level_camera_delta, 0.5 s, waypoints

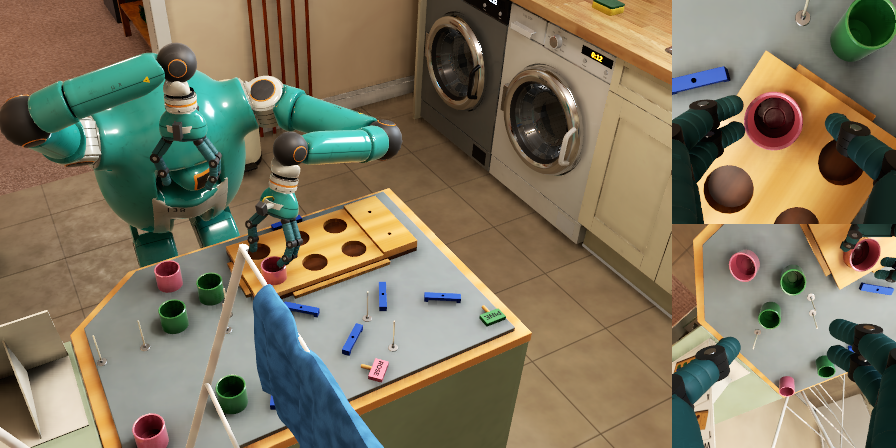R -307 811 1174, -3 99 -15, 100 2 -7, 70, tips 0 -44 146, 12 43 147, -12 43 147. L -164 1018 1189, -23 92 -33, -84 -2 54, 64, tips 0 42 145, 12 -39 146, -12 -39 146. Base. Camera 1120, -1 62 78, 100 2 0

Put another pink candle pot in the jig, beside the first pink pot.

R417500324517500497501t500500500i500500500m500500500 L301499503517501487505t500502500i500497500m500497500 B500500500
